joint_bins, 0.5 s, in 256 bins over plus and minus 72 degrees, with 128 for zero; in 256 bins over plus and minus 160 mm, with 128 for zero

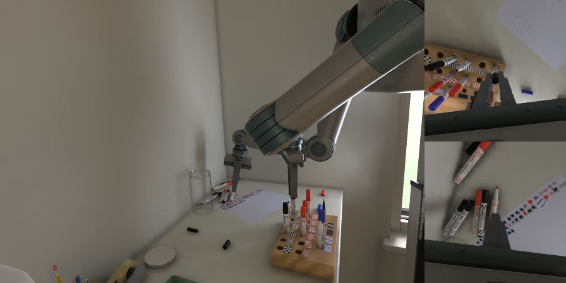R joints 10 3 25 90 3 -89 71, 531 -428 42, 19 -2 -98, -98 10 -19, 0. L joints 54 -6 -106 99 53 -87 113, 307 -161 130, 0 0 -100, 2 -100 0, 16. Torso joints 920. Base. Camera 476 742 530, 12 -97 -21, -99 -11 -8

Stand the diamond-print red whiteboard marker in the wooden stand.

130 127 126 128 125 124 129 0 128 128 128 128 128 128 128 20 128 128 128 128
